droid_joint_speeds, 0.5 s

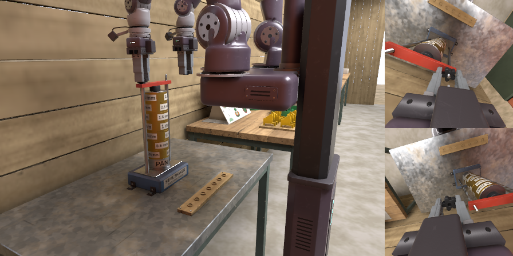R joints -21 2 19 118 0 40 -157, 337 -83 1160, -1 0 -100, 3 100 0, 33. L joints -12 6 23 110 0 41 -153, 380 118 1149, 0 0 -100, -25 97 0, 34. Torso joints 852. Base. Camera -234 829 1210, 50 -83 -24, -86 -51 -2

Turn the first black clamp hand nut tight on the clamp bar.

[-0.08, 0.03, -0.04, -0.07, 0.00, 0.08, 0.02, 0.76, 0.00, -0.06, -0.08, -0.02, 0.00, 0.16, 0.12, 0.51, 0.000, 0.000, 0.000, 0.000]
